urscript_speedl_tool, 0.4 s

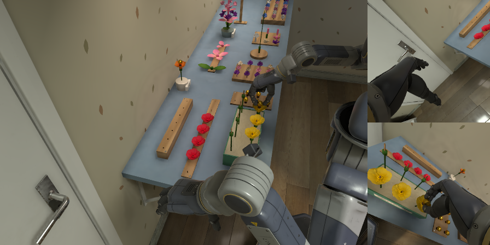R 253 712 852, -2 100 -4, -95 0 31, 18, tips 15 30 124, 24 63 126, 6 63 125, -10 40 64, -22 39 58. L -17 569 315, 0 100 0, 84 0 -54, 96, tips 15 12 123, 21 -106 124, 4 -106 125, -13 -107 122, -28 -104 102. Base. Camera 872, -4 69 73, 100 6 0

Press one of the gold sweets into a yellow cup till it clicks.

speedl(in_tool([0.005, 0.004, 0.009, 0.00, 0.00, 0.00]), a=5) # right
rq_move(255) # right
set_thumb([0.005, 0.059, -0.023]) # right
set_index([-0.005, -0.030, -0.011]) # right
set_middle([-0.003, -0.027, -0.010]) # right
set_ring([0.000, 0.001, -0.010]) # right
set_little([0.001, 0.001, -0.007]) # right
speedl(in_tool([0.000, 0.000, 0.000, 0.00, 0.00, 0.00]), a=5) # left
rq_move(0) # left
set_thumb([0.000, 0.000, 0.000]) # left
set_index([0.000, 0.000, 0.000]) # left
set_middle([0.000, 0.000, 0.000]) # left
set_ring([0.000, 0.000, 0.000]) # left
set_little([0.000, 0.000, 0.000]) # left
set_base([0.000, 0.000, 0.000])
